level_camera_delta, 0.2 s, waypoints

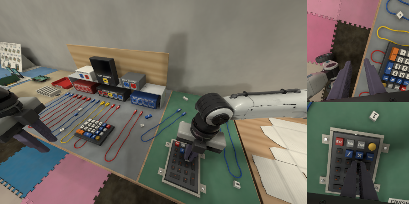R 141 425 179, 0 100 0, 94 1 -33, 7. L -380 350 190, 0 100 0, -6 0 100, 29. Base. Head -8 39. Camera 476, 0 63 78, 100 0 0

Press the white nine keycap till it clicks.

R500504500500500500502 B500500500
